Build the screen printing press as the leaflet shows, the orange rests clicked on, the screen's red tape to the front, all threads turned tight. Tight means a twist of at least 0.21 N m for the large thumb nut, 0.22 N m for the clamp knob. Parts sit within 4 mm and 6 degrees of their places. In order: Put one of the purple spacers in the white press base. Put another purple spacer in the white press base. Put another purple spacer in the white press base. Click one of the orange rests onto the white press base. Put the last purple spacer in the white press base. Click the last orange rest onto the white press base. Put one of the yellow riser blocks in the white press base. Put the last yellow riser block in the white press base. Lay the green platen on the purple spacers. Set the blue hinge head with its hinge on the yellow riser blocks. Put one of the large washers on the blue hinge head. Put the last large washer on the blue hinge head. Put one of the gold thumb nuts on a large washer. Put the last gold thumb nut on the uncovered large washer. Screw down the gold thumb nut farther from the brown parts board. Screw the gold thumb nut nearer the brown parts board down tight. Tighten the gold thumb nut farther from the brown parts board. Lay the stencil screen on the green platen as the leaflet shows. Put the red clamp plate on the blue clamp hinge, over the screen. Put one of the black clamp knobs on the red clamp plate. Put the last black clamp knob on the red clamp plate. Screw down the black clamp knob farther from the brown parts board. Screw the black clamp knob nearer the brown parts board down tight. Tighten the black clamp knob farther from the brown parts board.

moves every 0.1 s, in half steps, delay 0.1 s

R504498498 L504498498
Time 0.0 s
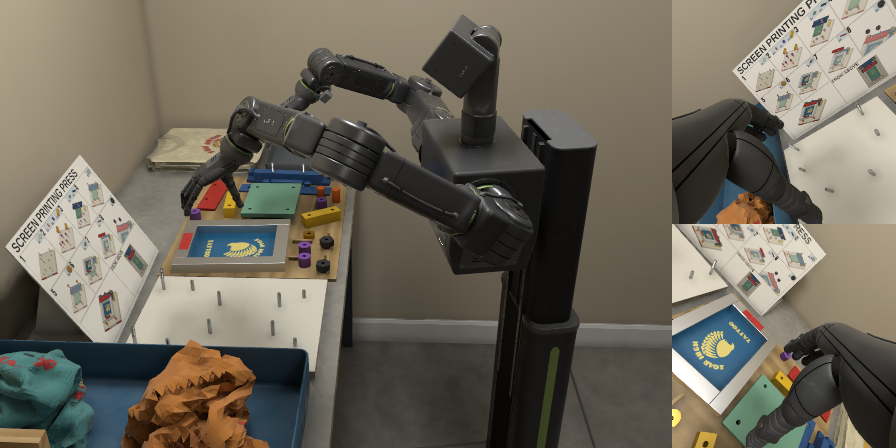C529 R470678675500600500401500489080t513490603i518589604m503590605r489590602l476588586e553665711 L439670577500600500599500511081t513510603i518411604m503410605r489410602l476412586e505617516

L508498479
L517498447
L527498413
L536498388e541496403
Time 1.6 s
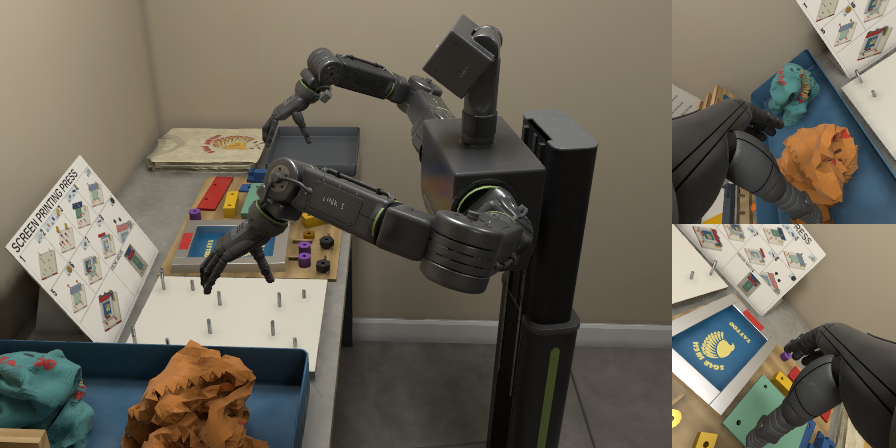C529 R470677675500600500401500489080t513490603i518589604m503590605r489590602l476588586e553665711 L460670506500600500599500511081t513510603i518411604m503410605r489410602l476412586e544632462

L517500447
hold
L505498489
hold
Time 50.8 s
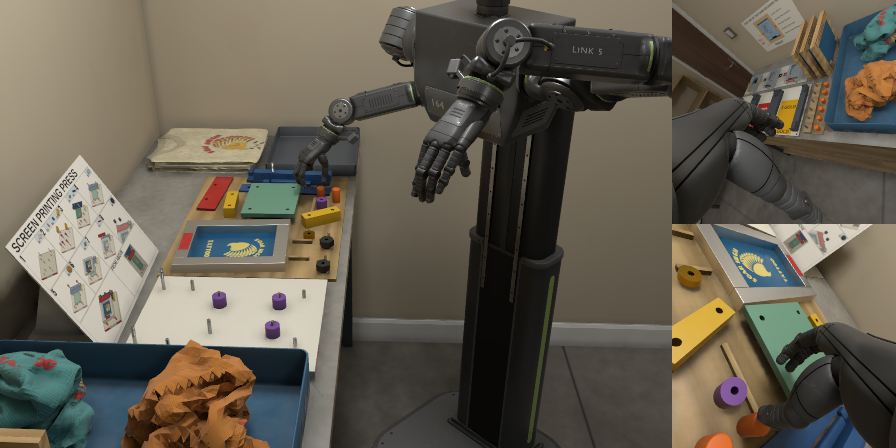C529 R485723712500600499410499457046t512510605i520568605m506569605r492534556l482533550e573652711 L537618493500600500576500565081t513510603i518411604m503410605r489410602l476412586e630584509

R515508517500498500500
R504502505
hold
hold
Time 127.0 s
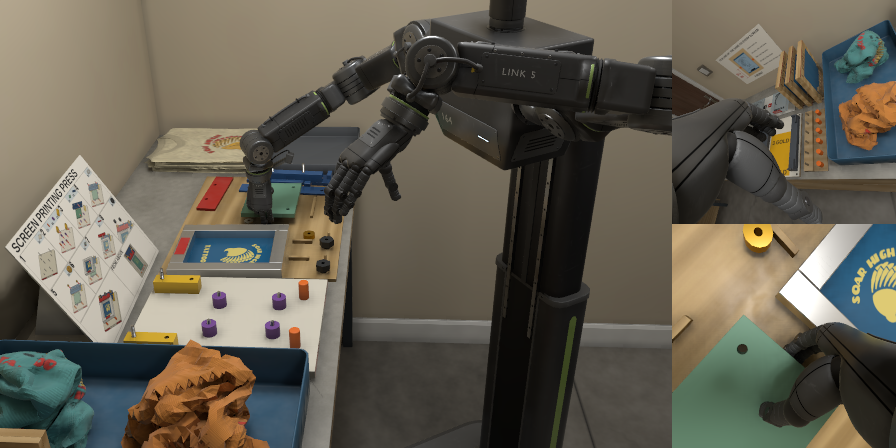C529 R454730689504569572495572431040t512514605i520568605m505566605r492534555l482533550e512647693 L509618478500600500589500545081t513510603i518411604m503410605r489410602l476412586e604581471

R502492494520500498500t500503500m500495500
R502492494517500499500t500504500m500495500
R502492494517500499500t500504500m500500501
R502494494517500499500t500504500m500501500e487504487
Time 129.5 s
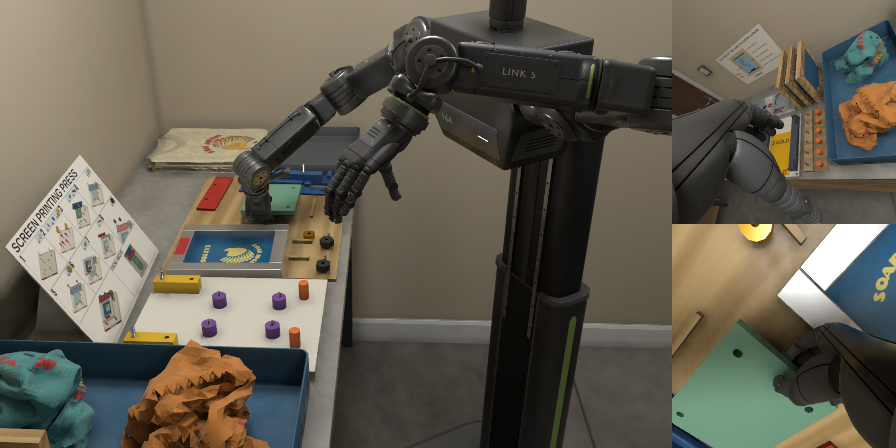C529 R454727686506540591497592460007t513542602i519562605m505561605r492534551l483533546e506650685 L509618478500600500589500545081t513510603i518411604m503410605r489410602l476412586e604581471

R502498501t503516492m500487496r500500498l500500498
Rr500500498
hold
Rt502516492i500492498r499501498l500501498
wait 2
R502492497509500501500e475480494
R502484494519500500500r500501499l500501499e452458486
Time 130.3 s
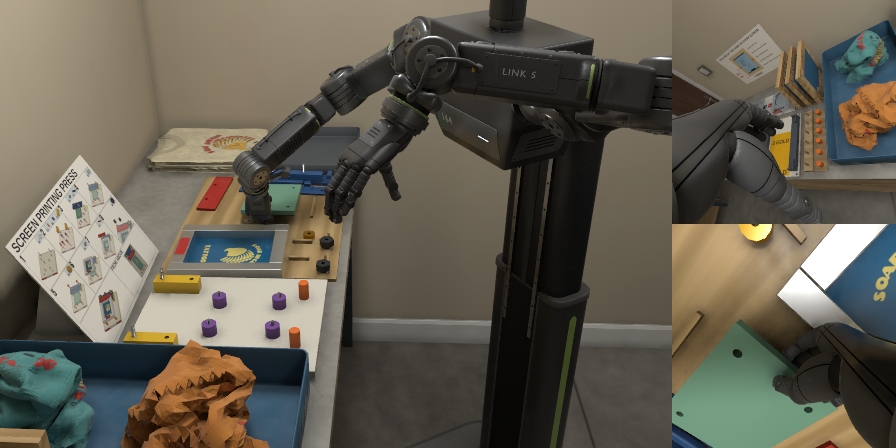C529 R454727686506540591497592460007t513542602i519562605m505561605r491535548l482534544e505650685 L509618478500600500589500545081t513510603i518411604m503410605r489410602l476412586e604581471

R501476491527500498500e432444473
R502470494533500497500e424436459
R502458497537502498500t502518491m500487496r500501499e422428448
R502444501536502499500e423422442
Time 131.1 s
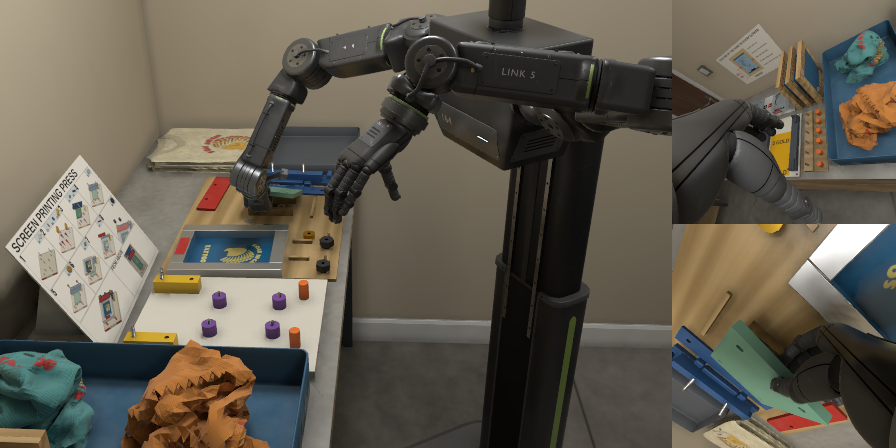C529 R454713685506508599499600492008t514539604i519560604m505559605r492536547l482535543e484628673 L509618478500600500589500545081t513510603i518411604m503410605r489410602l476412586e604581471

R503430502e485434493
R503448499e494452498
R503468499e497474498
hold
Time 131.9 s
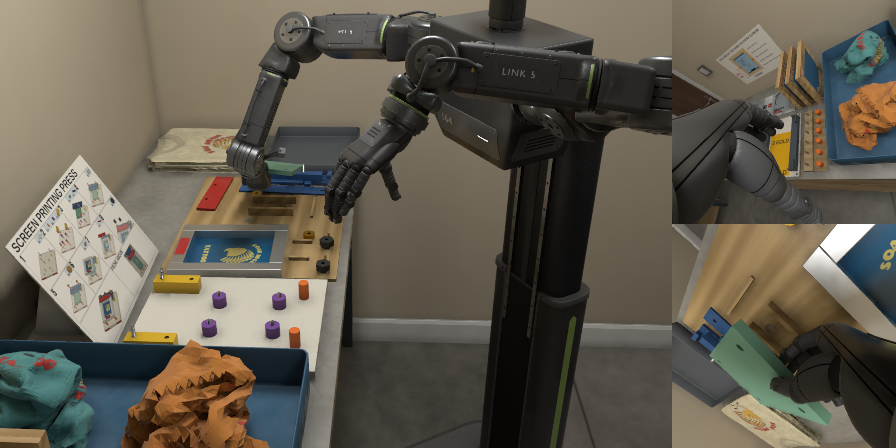C529 R454699685507504600500600496008t514539604i519560604m505559605r492536547l482535543e481614671 L509618478500600500589500545081t513510603i518411604m503410605r489410602l476412586e604581471

R481496500502500501500
R458496502
R443496504
R443498504
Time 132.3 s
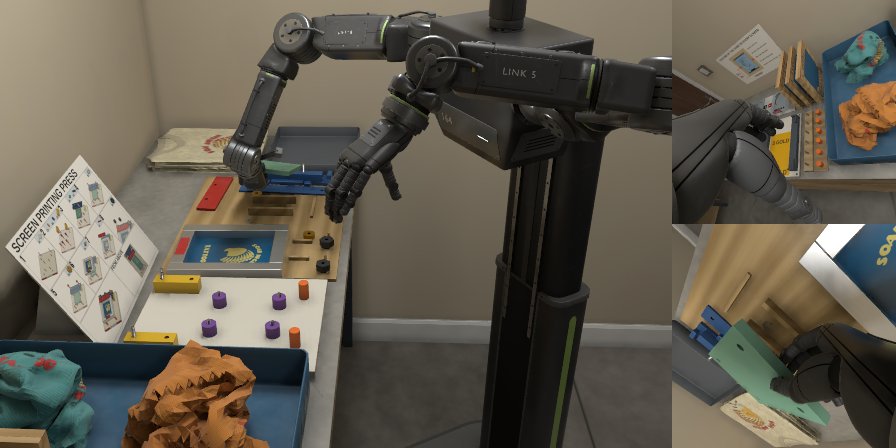C529 R451699686507504600499600496008t514539604i519560604m505559605r492536547l482535543e480614670 L509618478500600500589500545081t513510603i518411604m503410605r489410602l476412586e604581471

R461498501t501522488i500494499
R483498501
hold
hold
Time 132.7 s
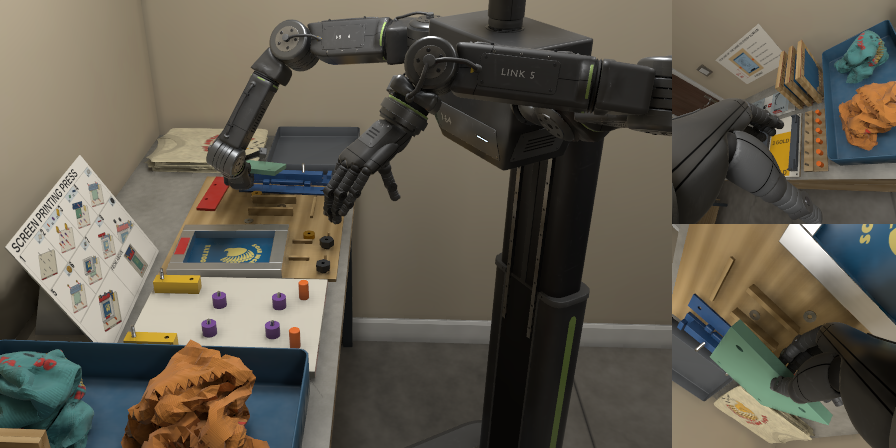C529 R443699686507504600500600496008t514539604i520560604m505559605r492536547l482535543e479617666 L508618478500600500589500545081t513510603i518411604m503410605r489410602l476412586e604581471

hold
hold
B497501504
B488503514
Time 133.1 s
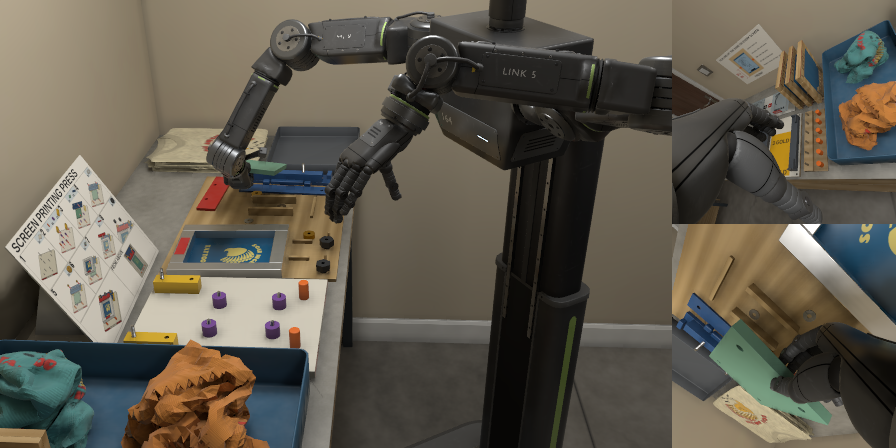C529 R443699686507504600499600496008t514539604i520561604m505559605r492536547l482535543e479617666 L509618478500600500589500545081t513510603i518411604m503410605r489410602l476412586e605581472

B476505529
B464507544
B454508555
R513490501502500501500 B447509563
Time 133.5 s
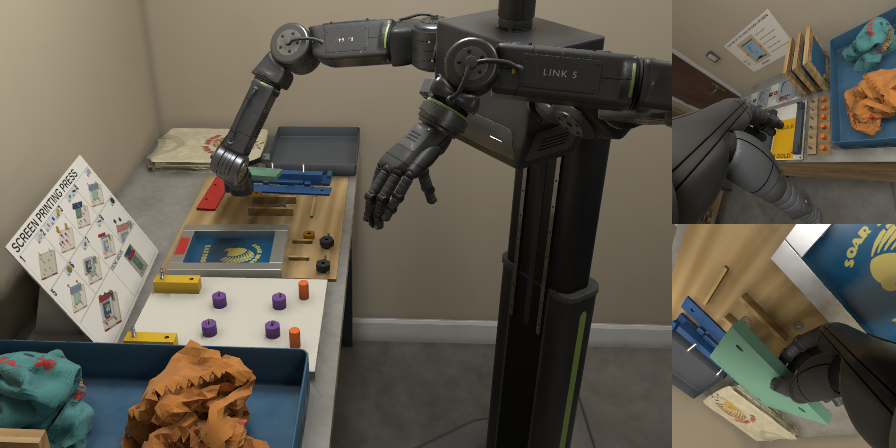C529 R445700674496504600500600496008t514539604i520560604m505559605r492536547l482535543e486616657 L532619474501600500584499554081t513510603i518411604m503410605r489410602l476412586e635581479

B443510568
B442510570
B444509568
B450508561
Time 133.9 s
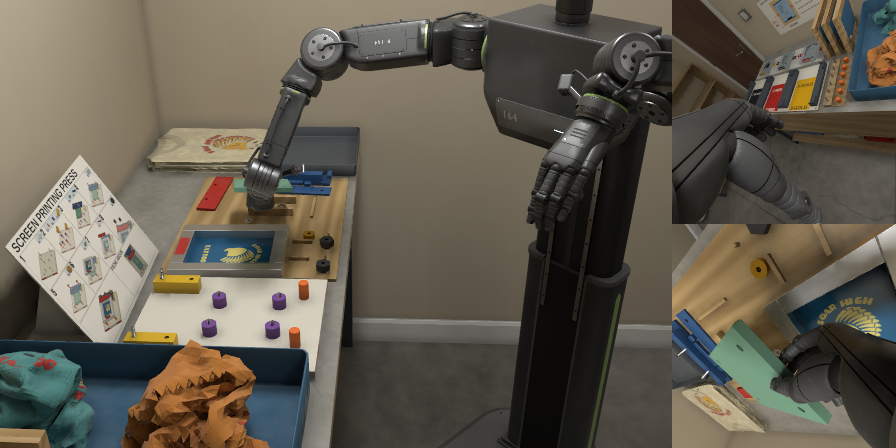C529 R458698651476504597500600496008t514539604i520560604m505559605r492536547l482535543e500617642 L585618473500600500571500570081t513510603i518411604m503410605r489410602l476412586e682581500

B458508551
B468506540
B479504526
hold
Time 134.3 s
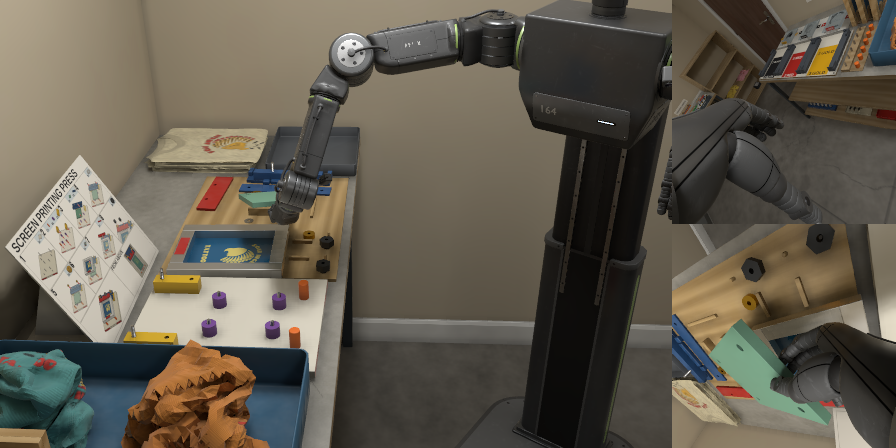C529 R468698638463504593501600496008t514539604i520561604m505559605r492536547l482535543e508617635 L618618479500600500561500579081t513510603i518411604m503410605r489410602l476412586e705581514

hold
hold
hold
Rt500523487m499489496
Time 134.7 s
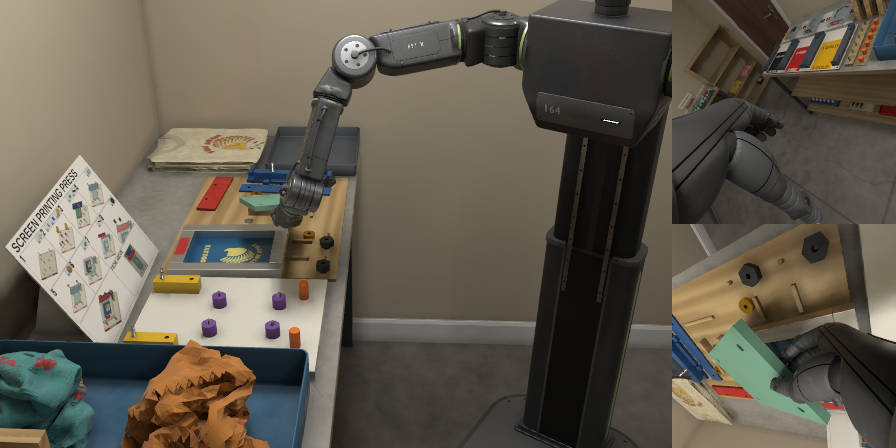C529 R467699635461504592502600497008t514539604i520561604m505559605r492536547l482535543e509617634 L619619479501600500560499580081t513510603i518411604m503410605r489410602l476412586e708581517

hold
hold
hold
hold
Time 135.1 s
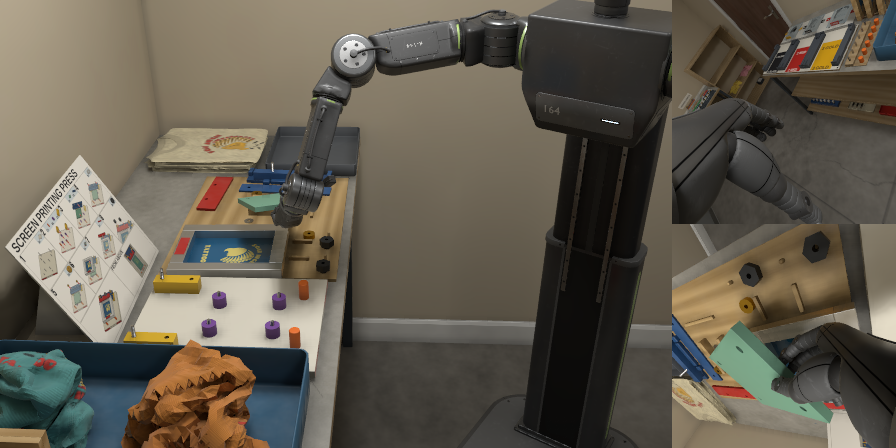C529 R469699636461504592501600496008t512540603i520561604m505560604r492536547l482535543e509617634 L621618480500600500560500580081t513510603i518411604m503410605r489410602l476412586e709581517

hold
hold
hold
hold
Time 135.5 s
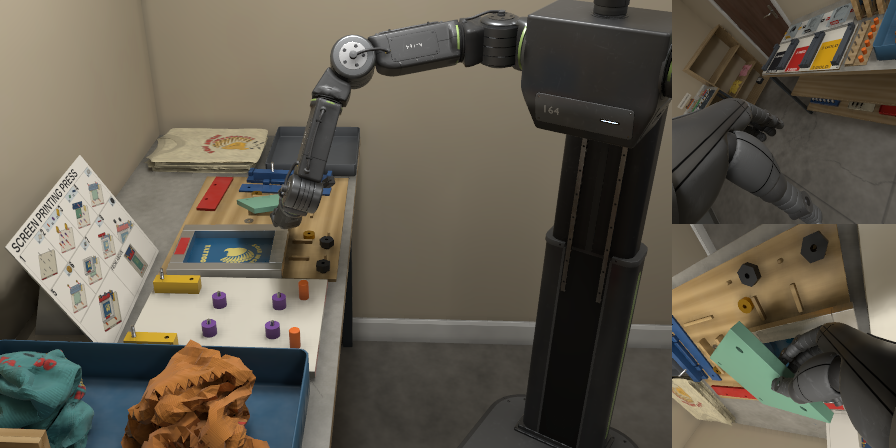C529 R468699636461504592501600497008t512540603i520561604m505560604r492536547l482535543e510617634 L620619480500600500560500580081t513510603i518411604m503410605r489410602l476412586e709581517

R507504471503484502500
R509514434505466503500
R512524396508446505500
R512530373510432506500
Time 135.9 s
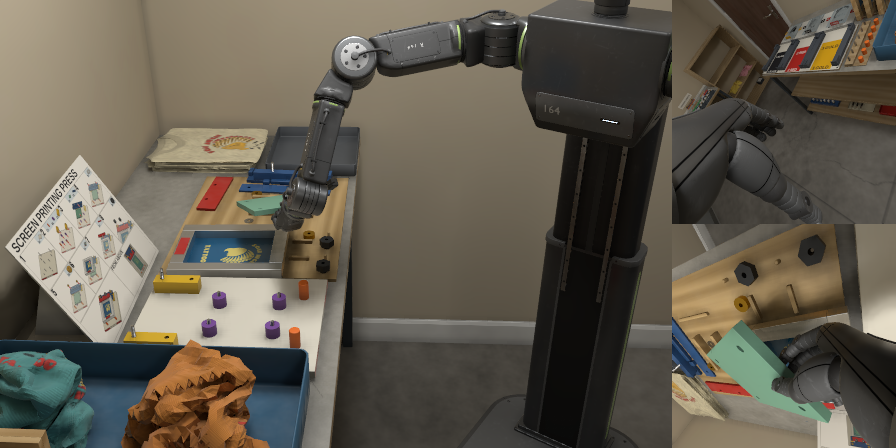C529 R468700629450502587501600498008t512540603i520561604m505560604r492536547l482535543e510618628 L621618480500600500560500580081t513510603i518411604m503410605r489410602l476412586e709581517

R515532360512424508500
R516534359511420509500e529540424
R514534359511420509500e531548439
R512534363511422509500t503523487i499494499m500489497e530558460
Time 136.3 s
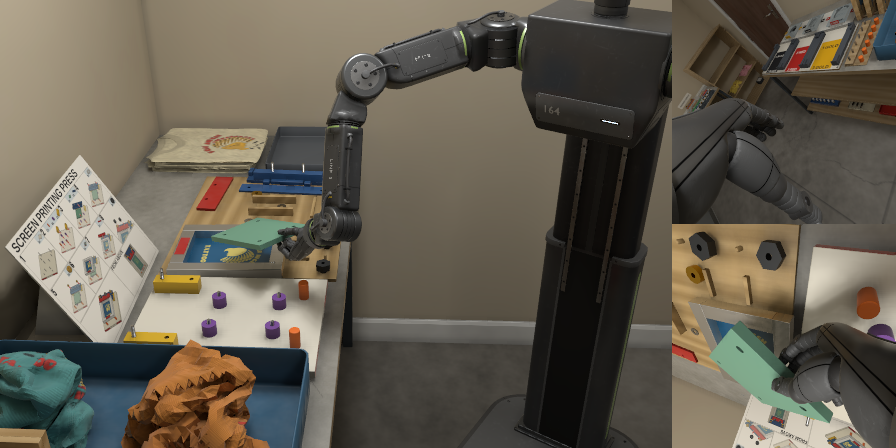C529 R469706604418494557495600504008t512540603i520561604m505560604r492536547l482535543e515625615 L621619480500600500560500580081t513510603i518411604m503410605r489410602l476412586e709581517

R511530372510426506500e528556468
R509528385510434506500e525554483
R507522407508446505500e520546494
R505516429506458506500e517538499
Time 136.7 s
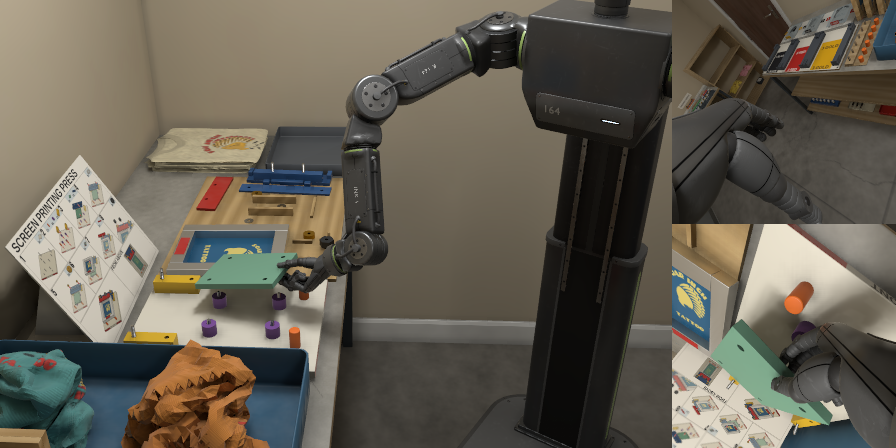C529 R470711583403489522490599506008t513540603i519561604m505560604r492536547l482535543e518632611 L621618480500600500560500580081t513510603i518411604m503410605r489410602l476412586e709581517

R501508461502474504500
R499502483
R499498497
hold
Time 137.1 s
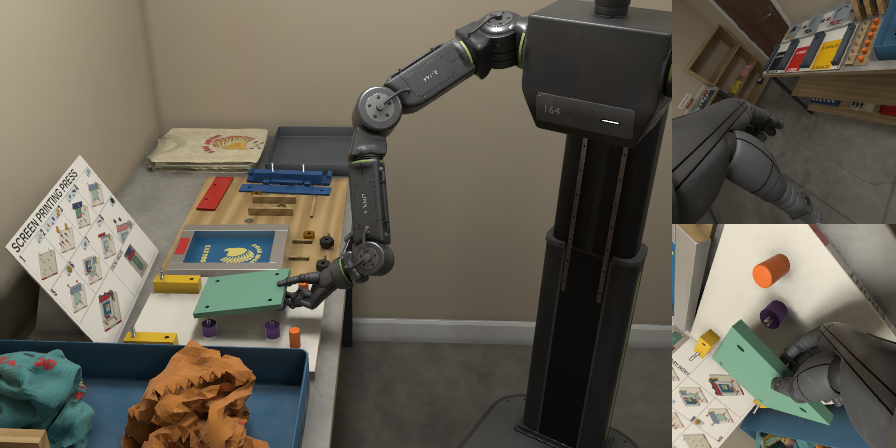C529 R470713573401487503487599506008t513540603i519561604m505560604r492536547l482535543e520637611 L621618480500600500560500580081t513510603i518411604m503410605r489410602l476412586e709581517

hold
hold
hold
hold
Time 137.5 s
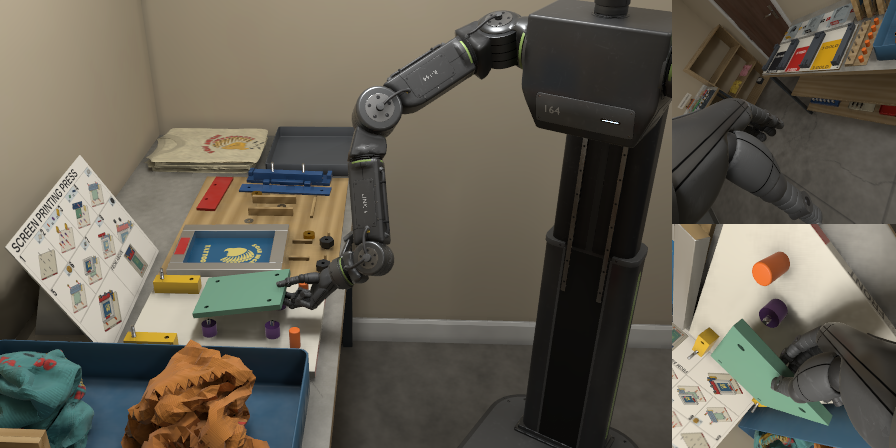C529 R470713573401487503487599506008t513540603i519561604m505560604r492536547l482535543e520636611 L621618480500600500560500580081t513510603i518411604m503410605r489410602l476412586e709581517

R500496504
R498496506
hold
Rt501523486
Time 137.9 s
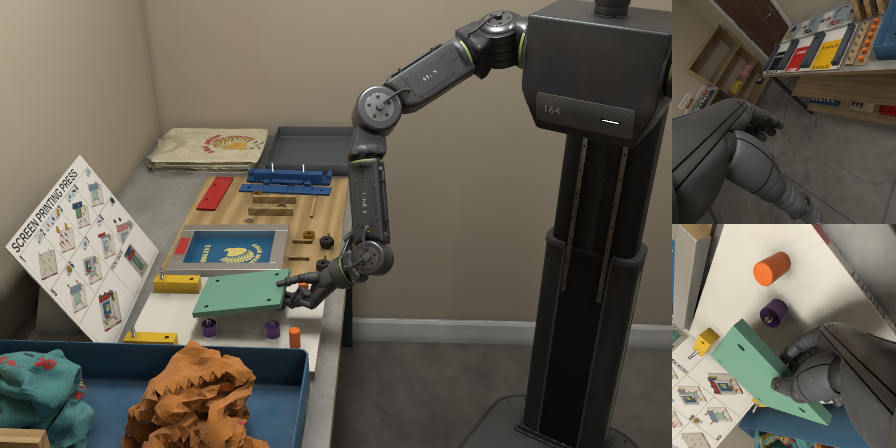C529 R470713573401487503487599506008t513540603i519561604m505560604r492536547l482535543e520636611 L621618480500600500560500580081t513510603i518411604m503410605r489410602l476412586e709581517

hold
hold
R500498500505498503500
R501500498508496503500e506510499
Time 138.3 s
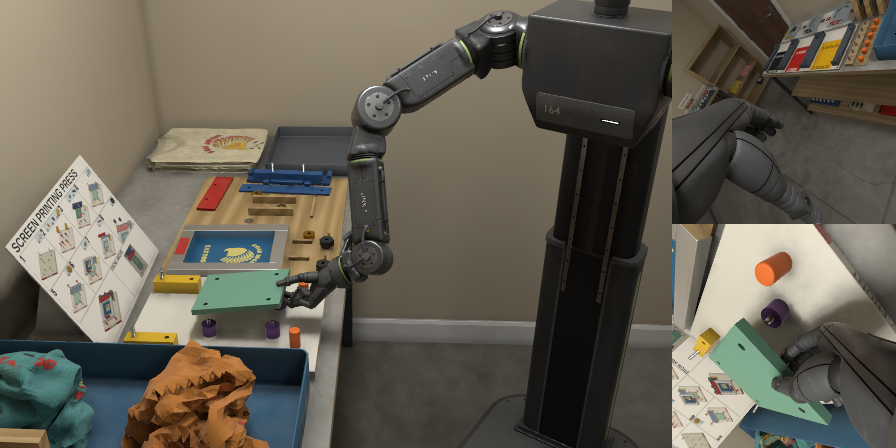C529 R470713573401487503487599507008t513541603i519562605m505560605r492536547l482535543e520636611 L621618480500600500560500580081t513510603i518411604m503410605r489410602l476412586e709581517

R501500498508496503500
hold
hold
hold
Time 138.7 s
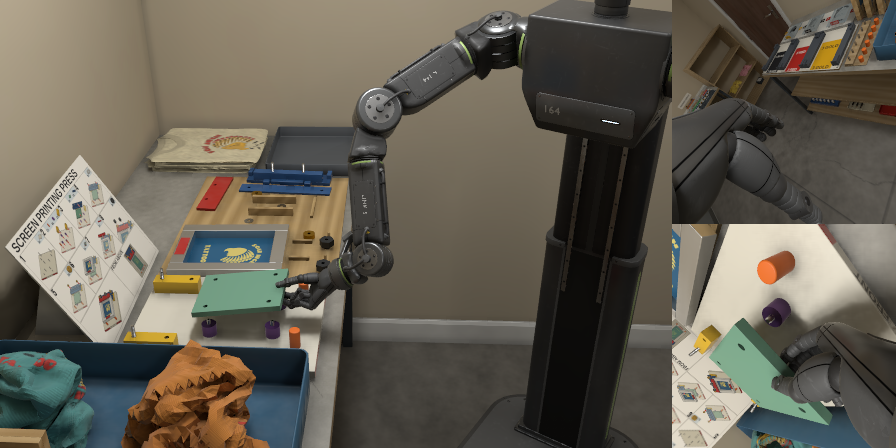C529 R470713572401486501486599510008t513541603i519562605m505560605r492536547l482535543e521637611 L621618480500600500560500580081t513510603i518411604m503410605r489410602l476412586e709581517

hold
hold
R501496503502500497500
R501496503503500492500
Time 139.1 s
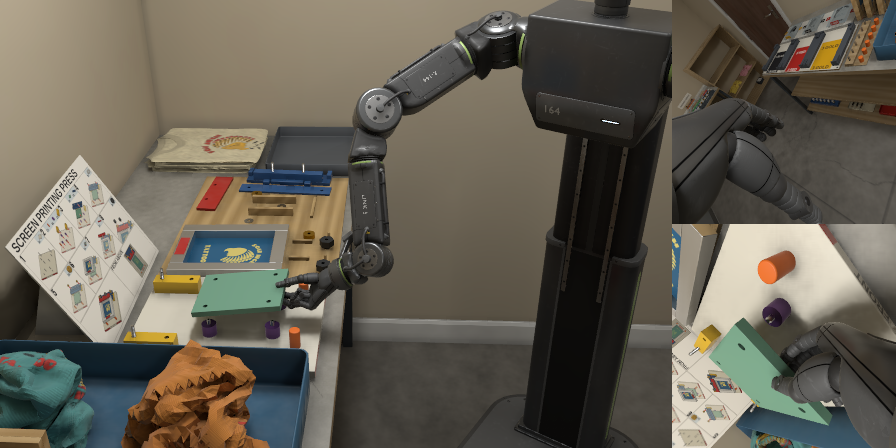C529 R470713572401486500486599510008t513541603i519562605m505560605r492536547l482535543e521637611 L621618480500600500560500580081t513510603i518411604m503410605r489410602l476412586e709581517

hold
hold
hold
R502500501
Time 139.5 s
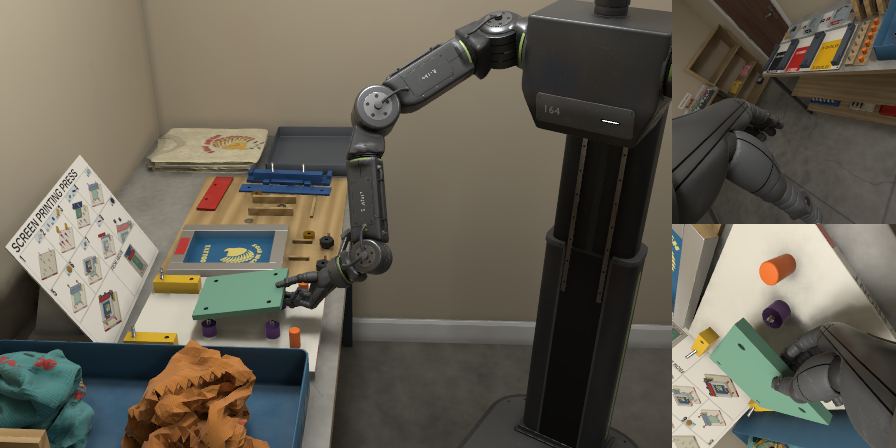C529 R470713573400490500490599511008t513541603i519562605m505560605r492536547l482535543e520636612 L621618480500600500560500580081t513510603i518411604m503410605r489410602l476412586e709581517

R502502501500502500500t500522487i500492499m501488497
R502508501
R502510501
R502512504
